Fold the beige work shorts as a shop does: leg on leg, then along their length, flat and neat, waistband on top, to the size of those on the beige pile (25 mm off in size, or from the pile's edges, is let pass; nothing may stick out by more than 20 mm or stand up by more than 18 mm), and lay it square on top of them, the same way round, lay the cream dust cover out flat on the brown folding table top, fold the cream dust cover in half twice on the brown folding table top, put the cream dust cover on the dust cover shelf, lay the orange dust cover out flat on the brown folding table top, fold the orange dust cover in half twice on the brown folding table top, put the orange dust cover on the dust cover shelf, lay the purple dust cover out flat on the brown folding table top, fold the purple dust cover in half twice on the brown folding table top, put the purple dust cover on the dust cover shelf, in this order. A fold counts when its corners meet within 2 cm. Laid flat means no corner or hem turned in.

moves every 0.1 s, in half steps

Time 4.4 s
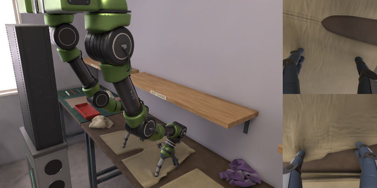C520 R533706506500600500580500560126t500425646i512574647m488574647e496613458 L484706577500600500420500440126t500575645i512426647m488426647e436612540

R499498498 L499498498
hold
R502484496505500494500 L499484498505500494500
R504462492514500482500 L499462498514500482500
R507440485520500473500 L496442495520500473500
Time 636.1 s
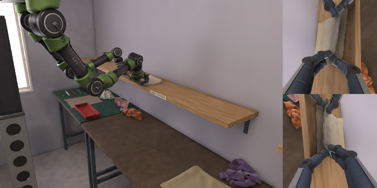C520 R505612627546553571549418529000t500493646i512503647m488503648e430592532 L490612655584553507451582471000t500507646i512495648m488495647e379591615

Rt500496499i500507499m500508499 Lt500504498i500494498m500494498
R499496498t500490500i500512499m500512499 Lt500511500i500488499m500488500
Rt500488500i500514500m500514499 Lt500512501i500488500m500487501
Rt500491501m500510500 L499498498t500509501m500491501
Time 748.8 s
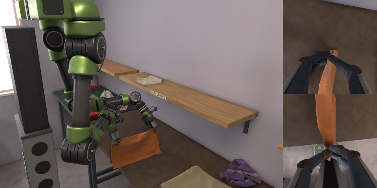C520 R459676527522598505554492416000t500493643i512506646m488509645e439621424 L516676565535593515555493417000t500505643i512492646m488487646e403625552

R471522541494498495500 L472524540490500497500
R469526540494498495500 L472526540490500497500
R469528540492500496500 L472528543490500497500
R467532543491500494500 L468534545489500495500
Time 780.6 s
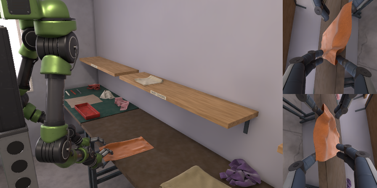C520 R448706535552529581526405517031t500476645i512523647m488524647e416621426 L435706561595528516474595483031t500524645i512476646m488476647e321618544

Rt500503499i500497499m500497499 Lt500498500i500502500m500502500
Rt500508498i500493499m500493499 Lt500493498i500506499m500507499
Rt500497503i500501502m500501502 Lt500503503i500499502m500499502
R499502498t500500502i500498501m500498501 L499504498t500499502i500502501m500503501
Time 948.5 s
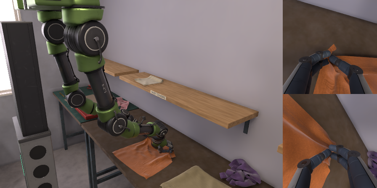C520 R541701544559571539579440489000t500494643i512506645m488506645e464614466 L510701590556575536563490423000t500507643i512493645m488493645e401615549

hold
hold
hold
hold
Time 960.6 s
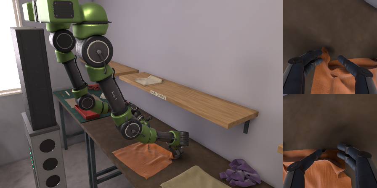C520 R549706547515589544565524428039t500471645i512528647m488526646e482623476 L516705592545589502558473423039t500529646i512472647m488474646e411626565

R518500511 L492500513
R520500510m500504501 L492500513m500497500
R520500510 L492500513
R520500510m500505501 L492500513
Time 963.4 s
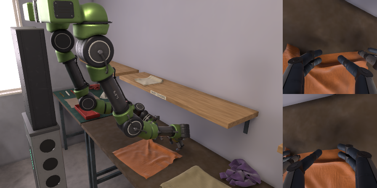C520 R551699555515589544565524428040t500471645i512528647m488528647e483622479 L527699578545590502558473423040t500529646i512472647m488472647e415626562

R493534497 L500532490
R496534498 L499534491
R496532498 L498534494
R503522500 L503524500
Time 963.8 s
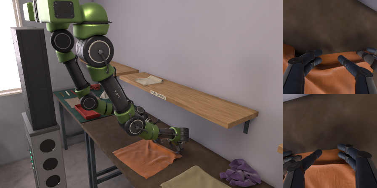C520 R551705554515589544565524428040t500471645i512528647m488528647e485621480 L528704576545589502558473423040t500529646i512472647m488472647e417625562

R507512503 L509512509
R512504506 L512504513
R513502508 L515502517
R513500508 L516500518
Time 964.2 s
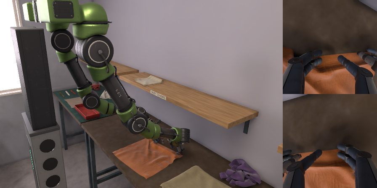C520 R552706555515589544565524428039t500471645i512528647m488526646e488619481 L530705578545589502558473423039t500529646i512472647m488474646e420624564

R514500509m500502501 L517500517
R514500509m500503501 L517498517
R513500508 L516500518m500498500
R513500508m500504501 L516500518m500497500
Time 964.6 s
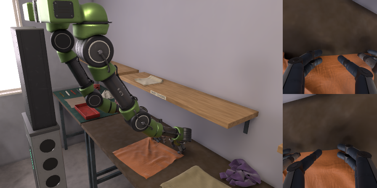C520 R555706557515589543565524428039t500471645i512528647m488526646e492617483 L533705581545589502558473423039t500529646i512472647m488473646e424622566

R513500508m500505501 L516500518
R513500508 L515500517m500497501
R515496507m500506502 L515496517
R510484500m500506502 L507482510m500496501
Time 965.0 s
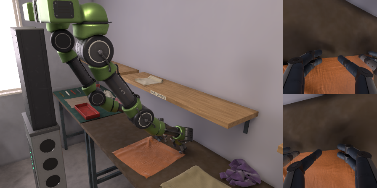C520 R557706558515589543565524428039t500471645i512528647m488526646e495615485 L535705584545589502558473423039t500529646i512472647m488473646e428620568

R505468494m500507502 L501468504m500496501
R499454488 L493454500m500498501
R495446486m500499499 L489448498m500501500
R494444485m500497499 L486446498
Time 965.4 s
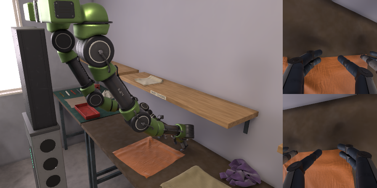C520 R558699556515589544565524428041t500471645i512528647m488531647e491618483 L534699584545589502558473423041t500529646i512472647m488470647e425622567

R495448486 L489448498
R499462491m500498500 L492462499m500501500
L496478501
R499490498
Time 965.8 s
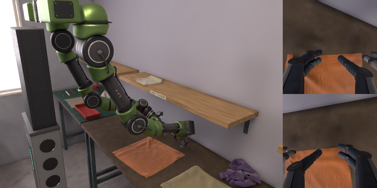C520 R558694555515589544565524428040t500471645i512528647m488528647e488620480 L533693584545589502558473423040t500529646i512472647m488471647e421623566

hold
hold
hold
R477492482497502500500t500496500i500504500m500504500 L479504518
R458486466492502499500t500492500i500508500m500507500 L460510537
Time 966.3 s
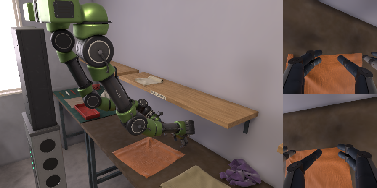C520 R557693555515589543565524428041t500470645i512528647m488529647e487620480 L533693585545589502558473423040t500529646i512472647m488472647e421623566

R440482452486504498500 L442516552
R434480447486502498500 L436518559
R432480443486502498500 L433518561
R434482447486502498500 L438520557
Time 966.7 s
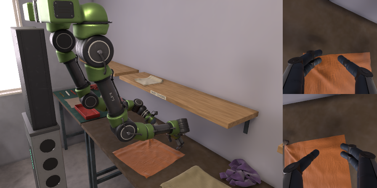C520 R548691547517591537564518425055t500464645i512535647m488535647e474625473 L524696593545589502558473423040t500529646i512472647m488472647e416625567

R447486457487502499500 L455522543
R460490469490502500500 L472526523
R469492478493500500500 L486530508
R474494482493500500500 L493530500
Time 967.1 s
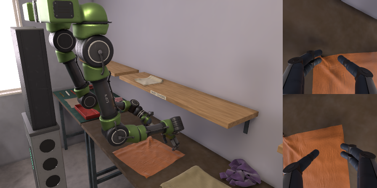C520 R541689541518593531563513424055t500463645i512535647m488535647e466628469 L518700599545589502558473423040t500529646i512472647m488472647e414625568

R475494483493500500500 L496530498
R477494485493500500500 L496528498
R475494486 L492520503
R479494488496498501500 L489510508
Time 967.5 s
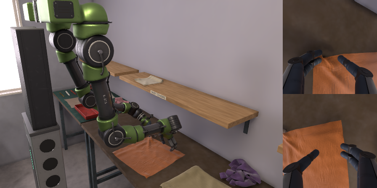C520 R537688538518594528563511423055t500463645i512535647m488535647e463628468 L518705599545589502558473423040t500529646i512472647m488472647e415625569

R480494490496500501500 L484504512
R481496491496500501500 L482500513
R480496490496500501500 L481500514
R481494491496500501500 L482500516
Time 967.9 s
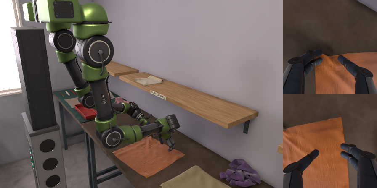C520 R534688537517595526564509423055t500463645i512535647m488535647e461629466 L515705601545589502558473423039t500529646i512472647m488474646e414625569

R482494489496500501500 L481500514
R478496486496500501500 L482496513m500497500
R455496476493498500500 L485480506504500502500
R430494462490498500500 L488464501509498506500m500496500
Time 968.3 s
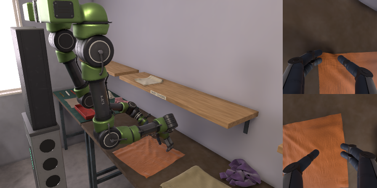C520 R531687535517596523564507423055t500463645i512535647m488535647e458629465 L513705603545589503558473423040t500529646i512472647m488472646e413625569

R409492450488500501500 L492448496511496509500m500499500
R399492442488500501500 L493442493514496509500m500501500
R396494442488500501500 L493440493513496511500
R398494445488500501500 L496442488513496511500
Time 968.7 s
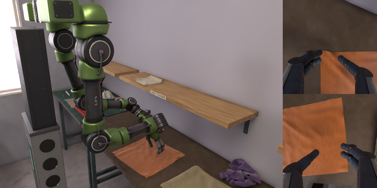C520 R516686527517597517564503423055t500463645i512535647m488535647e445629457 L512697602540591509560481422040t500529646i512472647m488471646e409627565

R407496456491500501500 L512452472513496511500
R416496469494500502500 L529464452511494512500
R423498479495500504500 L542472435511494512500
R428498483 L546474424511494515500
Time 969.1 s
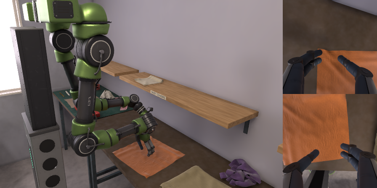C520 R502686521516598513564500423055t500463645i512535647m488535647e435627449 L515691597534593516563490423040t500529646i512472647m488472646e408627562

R429500484498500504500 L550476422511494515500
R433500487498500504500 L548476426509494513500
R451500491 L534484445
R471500494 L518490467504498505500
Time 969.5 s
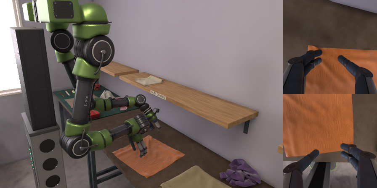C520 R492686519514598511564500423055t500463645i512535647m488535647e430625443 L522687586526594522566499425040t500529646i512472647m488472646e413626561

hold
hold
hold
hold
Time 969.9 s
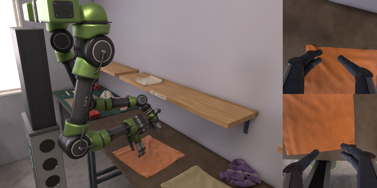C520 R491686519514598511564500423055t500463645i512535647m488535647e429625442 L523687584525594523566500425040t500529646i512472647m488472646e414626560

R487522509499498498500 L515518487498500504500t500504500i500496500m500496500
R476544518498496497500 L530538473497498510500t500508500i500492500m500493500
R467562526496494495500 L545554463497498512500m500493500
R466568527 L548560458495498514500
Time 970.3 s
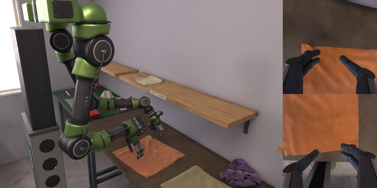C520 R488691521515598510565498424055t500463645i512535647m488535647e431625441 L526692581521595522567502426052t500535646i512466647m488467646e420624561

R464570529498494494500 L550562456495500514500
R463568527 L547562459495500514500
R470556520499496496500 L532552469
R481542511 L516540481497500507500
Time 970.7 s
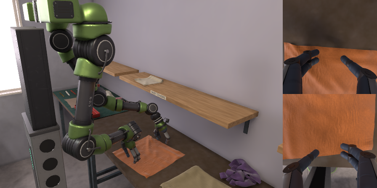C520 R483702525517598509567496426055t500463645i512535647m488535647e435625439 L534702575514597520567505426055t500537646i512465647m488465646e434618562

R491532504 L504530492
R496528501 L499524496
R497526500 L497524500
R497524500 L497522500
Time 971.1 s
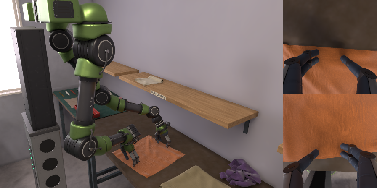C520 R482707526517598509567495426055t500463645i512535647m488535647e436626440 L535706574513597519567506426055t500537646i512465647m488465646e438616562

R497516500 L497516500
hold
hold
hold
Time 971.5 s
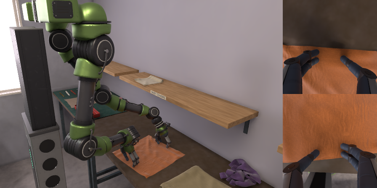C520 R482708526517598510567496426054t500464645i512535647m488536647e437626441 L535708573514597519567505426054t500536645i512465647m488465646e439615562

hold
Rt500508501i500491500m500491500 Lt500492500i500508500m500508500
Rt500511501i500488500m500488500 Lt500488500i500512500m500512500
Rt500512500i500488500m500488500 Li500512500m500512500
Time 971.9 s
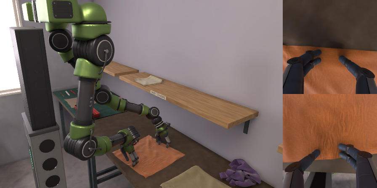C520 R482708526517598511567497426044t500468646i512527647m488529647e437626441 L535708573514597518567505426040t500530645i512473647m488473647e439615562

Rt500513500i500487500m500487500 L496508501t500488500i500512500m500512500
Rt500513500i500487500m500487500 Lt500488500i500512500m500512500
Rt500513500i500494500m500487500 Lt500489500i500511500m500511500
Rt500506499i500494499m500486499 Lt500493500i500506500m500505500
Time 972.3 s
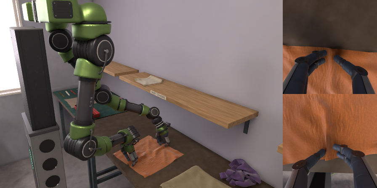C520 R482708526518598509567495426020t500483646i512515647m488524648e437626441 L535708574513597519567505426017t500517645i512486647m488482647e439615562

Rt500506500m500498499 Lt500495500i500504500m500499500
Rt500503499i500496499m500494498 Lt500498499i500502499m500503499
Rt500506497i500495498m500491497 Lt500495498i500505498m500506498
Rt500507497i500494498m500489498 Lt500493497i500506498m500509498
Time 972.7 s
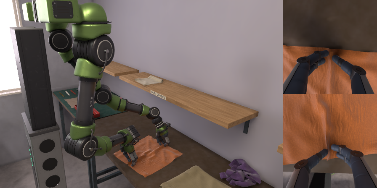C520 R482708526518598509567494426012t500488644i512511645m488523646e437626441 L535708574513597519567506426010t500513644i512490646m488482646e439615562

Li500505498m500509498
hold
Rm500492499
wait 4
L496504498
R497504500 L496502498
L496500498
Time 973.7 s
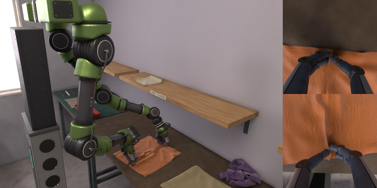C520 R482708526518598509567494426007t500491643i512508645m488521646e437626441 L535708574513597519567506426002t500509643i512493644m488487645e439615562

hold
Ri500498500m500493499 Li500502500m500503500
L497500500
Lt500498500
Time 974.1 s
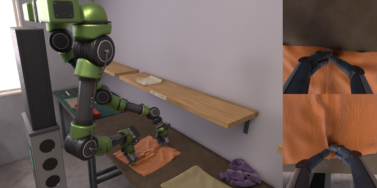C520 R482708526518598509567495426005t500491643i512508645m488518646e437626441 L535708573513597519567506426000t500509643i512493645m488490644e439616562

Rt500502499i500498499m500494499
hold
Rt500505498i500496498m500493498 Lt500495498i500505498m500504499
Rt500507497i500494498m500491498 Lt500492496i500507497m500506498
hold
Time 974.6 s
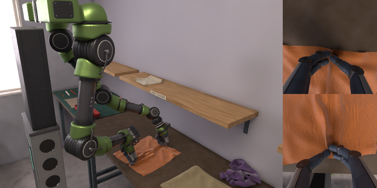C520 R482708526518598509567495426000t500494642i512506644m488514644e437626441 L535708573513597519567506426000t500508643i512493645m488491644e439615562

Rm500493499 Lm500506498
R496496498t500506498i500493498 L497496500
R496486498 L498488497
R493476497 L496476495t500493498m500504499
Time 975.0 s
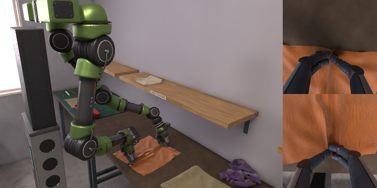C520 R482708526517598509567495426000t500495642i512506645m488508644e437626440 L535708573513597519567506426000t500508643i512493645m488492644e438616562

R493468497t500502500i500496499m500501501 L495468494t500497499i500503499m500501500
R493466497t500500501i500498499m500502501 L493464493t500499500i500502500m500500501
R495466496i500497499 L493464493
R495470496t500501500 L491468494m500501500
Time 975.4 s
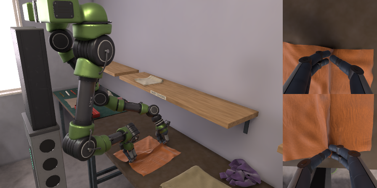C520 R481703525517598510567495426000t500494643i512506646m488509645e436625438 L534703572513597519567506426000t500509643i512493645m488491646e435618561

R496480498 Lt500498499i500503499
Lm500502499
hold
hold
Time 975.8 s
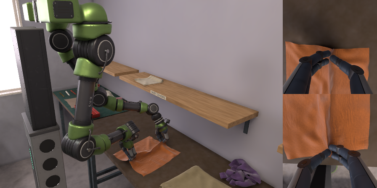C520 R481700525517598510567495426000t500494643i512506646m488510645e435625438 L533700572513597519567506426000t500509643i512494645m488492645e433619561

R499498498
hold
R494494499500502500500 L498492494500502497500
R487482499503508500500 L497480485501506494500
R480468500504512502500 L497468475501512492500
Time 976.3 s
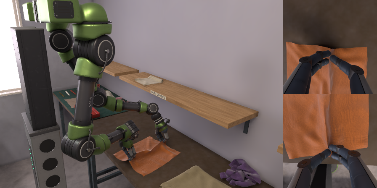C520 R480699525517598510566496425000t500494643i512506646m488510645e435624437 L534699571515597519566505425000t500509643i512494645m488492645e432619560

R476458498506516501500 L497458468502516489500
R474454499506518501500 L496456464501518487500
R473454497506518501500 L497454462501520487500
R472452496506516501500 L496454464502518489500
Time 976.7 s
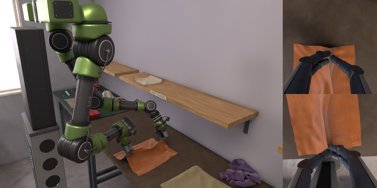C520 R477692525518598511558499419000t500494643i512506646m488510645e434623432 L533692565523596518558501419000t500509643i512494645m488492645e427622558

R472450486504512502500 L491450464505512489500
R474448477 L483448466505506489500
R475448469 L478446466506502491500
R475446466 L475446466506500491500
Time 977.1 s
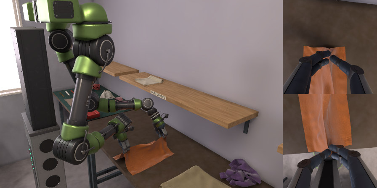C520 R473684521517598512555500416000t500494643i512506646m488510645e432620426 L531684560529594519555501416000t500509643i512494645m488492645e421624556

R477446465 L475446466506500491500
R478446466 L475446466506500491500
R479446468 L477446468504500492500
R482444471 L479446468504500492500
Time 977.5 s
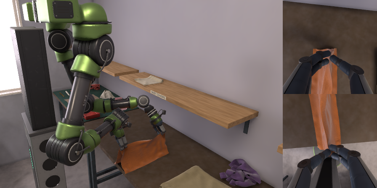C520 R470676516517598512555500416000t500494643i512506646m488510645e429616420 L528676555533592522555500416000t500509643i512494645m488492645e414626554

R482444471 L482446469504500492500
R485450476 L486450473504500492500
R488466484 L490466483504500495500
hold
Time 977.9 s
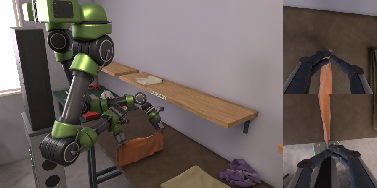C520 R468669512517598512555500416000t500494643i512506646m488510645e427614416 L526669551536590524555500416000t500509643i512494645m488492645e410627553

hold
hold
hold
L497498500
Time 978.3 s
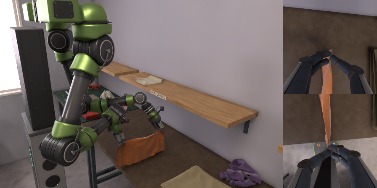C520 R468668512517598512555500416000t500494643i512506646m488510645e427613415 L526668551536590524555500416000t500509643i512494645m488492645e410627553

hold
hold
hold
hold
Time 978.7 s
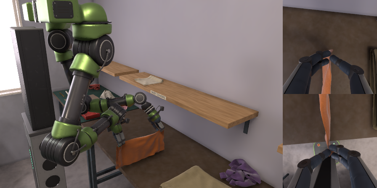C520 R467668512517598512555500416000t500494643i512506646m488510645e427613415 L526668551536590524555500416000t500509643i512494645m488492645e410627553

R494492509 L494492512
R490486520 L488484521
R484488529 L484488529
R482496533 L481496531498500501500
